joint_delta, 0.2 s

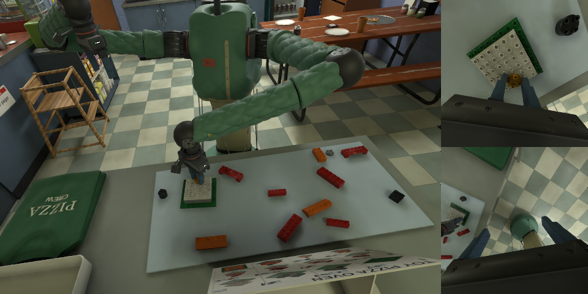R joints 115 64 -84 121 -65 109 -87, 577 -324 386, 0 0 -100, -52 -85 0, 110. L joints 102 29 -109 102 98 -75 37, 755 32 57, -2 0 -100, -54 -84 1, 31. Torso joints 575. Base. Camera 1290 278 715, -72 -20 -66, -20 98 -8

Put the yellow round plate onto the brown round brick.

L500500500499500499500510 B500500500
